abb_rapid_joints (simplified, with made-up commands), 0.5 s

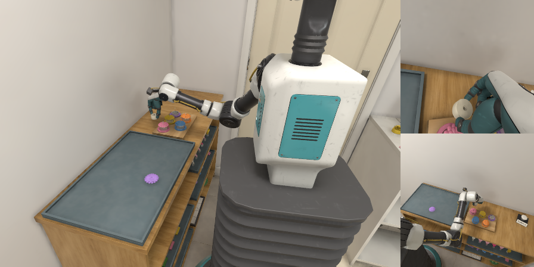R joints 20 36 90 15 -75 38, 522 -500 102, 6 3 -100, 79 -61 3, 20, tips 15 22 124, 15 70 126, 7 44 67, -10 42 59, -22 41 53. Torso joints 358. Base. Camera 171 539 650, 9 -85 -52, -99 -13 4
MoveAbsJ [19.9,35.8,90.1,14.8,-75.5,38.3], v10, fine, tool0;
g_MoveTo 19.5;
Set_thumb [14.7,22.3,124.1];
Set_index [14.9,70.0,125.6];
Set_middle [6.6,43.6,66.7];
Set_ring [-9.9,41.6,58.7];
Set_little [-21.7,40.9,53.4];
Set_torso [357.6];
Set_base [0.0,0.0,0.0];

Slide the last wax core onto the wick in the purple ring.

MoveAbsJ [10.1,58.0,82.5,42.8,-58.1,28.5], v300, fine, tool0;
g_MoveTo 4.6;
Set_thumb [15.8,29.1,123.0];
Set_index [16.3,63.2,124.2];
Set_middle [6.5,43.6,66.7];
Set_ring [-9.9,41.7,58.5];
Set_little [-21.0,40.0,54.1];
Set_base [0.0,0.2,0.0];
